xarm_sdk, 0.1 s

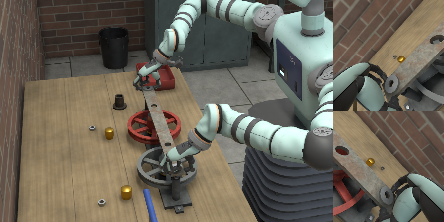R 516 -232 107, 0 0 -100, 100 0 0, 21, tips 14 16 91, 14 62 91, 5 38 52. L 518 237 109, 0 0 -100, -100 -1 0, 21, tips 15 -16 91, 16 -62 92, 5 -38 53. Base. Camera 767 1246 970, -18 -83 -53, -98 21 0
right.set_servo_cartesian([515.6, -231.5, 107.2, 180.0, -0.2, 90.0])
right.set_gripper_position(222)
right.move_thumb(13.5, 16.4, 90.9)
right.move_index(13.6, 62.3, 91.3)
right.move_middle(5.4, 37.7, 52.4)
left.set_servo_cartesian([517.5, 237.3, 108.8, 180.0, -0.1, -89.5])
left.set_gripper_position(225)
left.move_thumb(15.0, -15.9, 91.2)
left.move_index(16.0, -61.9, 91.9)
left.move_middle(5.5, -37.9, 52.8)
base.move(0.0, 0.0, 0.0)

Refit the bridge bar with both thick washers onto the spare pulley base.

right.set_servo_cartesian([515.0, -230.2, 100.7, 179.9, -0.2, 90.0])
right.set_gripper_position(59)
right.move_thumb(16.7, 35.5, 83.9)
right.move_index(17.7, 43.7, 82.0)
right.move_middle(5.4, 37.7, 52.3)
left.set_servo_cartesian([516.5, 236.7, 101.2, 179.9, -0.2, -89.6])
left.set_gripper_position(64)
left.move_thumb(17.4, -36.0, 84.1)
left.move_index(17.6, -42.3, 82.8)
base.move(0.0, 0.1, 0.0)
